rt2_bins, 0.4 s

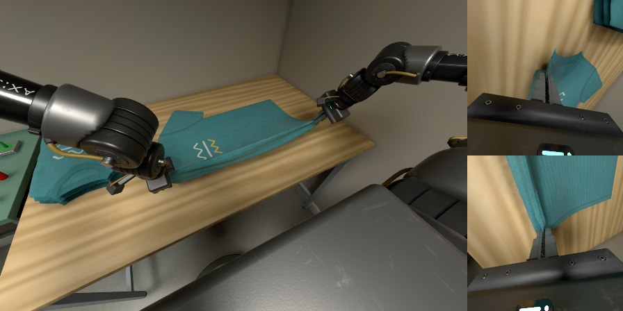R 471 -579 899, 41 1 -91, 91 2 41, 4. L 458 53 898, 41 1 -91, 91 2 41, 4. Base. Head -25 51. Camera 120 -32 1332, 57 -27 -77, -42 -91 0

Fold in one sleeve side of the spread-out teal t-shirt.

0 104 128 111 128 123 128 255 103 128 111 128 122 128 246 128 128 128 128 128
